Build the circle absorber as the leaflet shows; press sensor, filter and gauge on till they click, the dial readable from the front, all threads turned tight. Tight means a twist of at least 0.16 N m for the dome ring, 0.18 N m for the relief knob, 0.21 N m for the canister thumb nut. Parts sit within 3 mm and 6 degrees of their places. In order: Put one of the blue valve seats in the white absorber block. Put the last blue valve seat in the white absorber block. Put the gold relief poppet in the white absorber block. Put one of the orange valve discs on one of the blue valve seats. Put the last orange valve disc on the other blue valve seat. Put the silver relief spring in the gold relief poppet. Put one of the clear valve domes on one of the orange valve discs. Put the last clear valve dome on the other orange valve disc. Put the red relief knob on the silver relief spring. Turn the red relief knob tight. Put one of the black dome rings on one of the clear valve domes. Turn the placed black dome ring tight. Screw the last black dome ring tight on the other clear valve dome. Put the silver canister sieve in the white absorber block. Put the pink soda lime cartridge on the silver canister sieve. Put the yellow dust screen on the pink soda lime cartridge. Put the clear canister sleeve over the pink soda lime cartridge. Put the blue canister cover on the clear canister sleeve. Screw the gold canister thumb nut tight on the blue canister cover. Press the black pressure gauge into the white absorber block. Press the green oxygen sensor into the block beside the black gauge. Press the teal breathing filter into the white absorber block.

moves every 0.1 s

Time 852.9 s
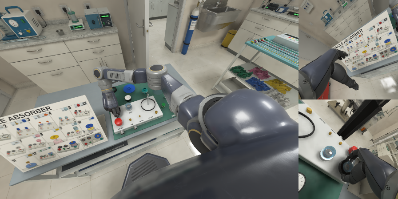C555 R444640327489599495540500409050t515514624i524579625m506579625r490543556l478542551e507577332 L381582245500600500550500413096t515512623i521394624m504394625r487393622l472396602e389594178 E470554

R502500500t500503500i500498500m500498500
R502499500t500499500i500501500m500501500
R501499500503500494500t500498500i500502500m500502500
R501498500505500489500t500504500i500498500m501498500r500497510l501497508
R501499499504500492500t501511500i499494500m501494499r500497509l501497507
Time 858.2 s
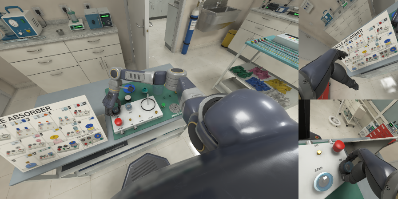C555 R445641327500600500440501420049t515515625i524579625m506579625r490540562l479539556e530584336 L381582245500600500550500413096t515512623i521394624m504394625r487393622l472396602e388594178 E470554

R501499500500551501500t502517497r500500497l500500498
R501500501500547501500t501515498i499492499m500491498r500500497l500500498e536496500
R502500501500545501500t501512498i499493499m500492498l500501498
R502500500500542500500t500510499i500494500m500493499r500501497l500501498e519510494
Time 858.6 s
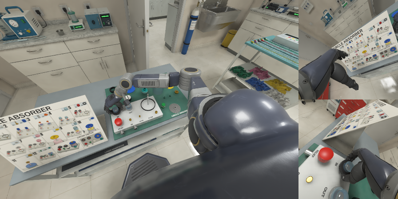C555 R445641327500600500402500478049t516515624i524579625m506580626r490540559l479540553e546584337 L381582245501600500550500413096t515512623i521394624m504394625r487393622l472396602e389594178 E470554

R502500500500541500500t500508499m500494499l500501498e511533485
R502500500500543500500t500509499i499493499m500492498e502542480
R502500500501545500500i499494499r500501499l500501499
R502499501501548500500
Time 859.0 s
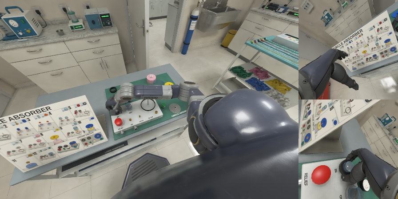C555 R445641327500600499406500533050t515515624i524579625m506580625r490541557l478541551e547598329 L381583245500600500550500413096t515512623i521394624m504394625r487393622l472396602e389594178 E470554

R502499501501552500500t501511498i499493499m500491498r500501499
R502499501501545500500t501513498i499492499m500490498r499501499
R502498500501524500500t500514498i499491499r499502499e480506497
Rt500515498
